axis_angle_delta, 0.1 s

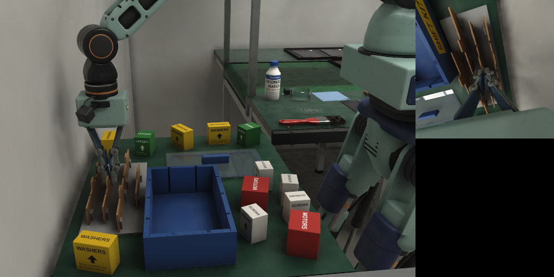R 660 44 812, 1 0 -100, 100 1 1, 2. Camera 530 822 1217, -10 -92 -39, -99 11 0

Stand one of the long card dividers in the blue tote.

position: -0.2 0.0 -0.1; rotation: -0.07 1.00 -0.04 0.4; gripper: 0.0
